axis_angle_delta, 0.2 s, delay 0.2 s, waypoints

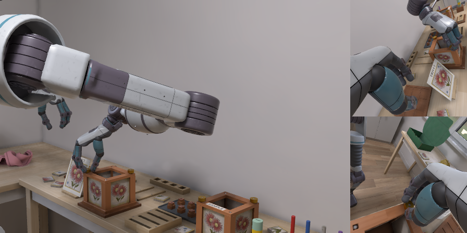R 458 -12 151, -3 4 -100, -49 87 5, 11, tips 15 43 152, 34 70 153, 8 78 155. L 569 255 266, 7 -16 -99, -41 89 -17, 36, tips 22 -30 153, 34 -87 155, 9 -86 154. Base. Camera -804 -1088 652, 86 48 -18, 49 -87 2

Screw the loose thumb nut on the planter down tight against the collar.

right position: 0.0 0.1 0.1; rotation: 0.02 0.00 -1.00 10.0; gripper: 0.0; thumb: 1.5 2.9 -1.0; index: -0.3 -0.9 -0.4; middle: -0.1 -1.9 -0.8
left position: 0.0 0.1 -0.1; rotation: -0.61 0.09 0.79 0.5; gripper: 3.6; thumb: 0.0 0.0 0.0; index: 0.0 0.1 0.0; middle: 0.0 0.0 0.0
base: 0.0 0.0 0.0
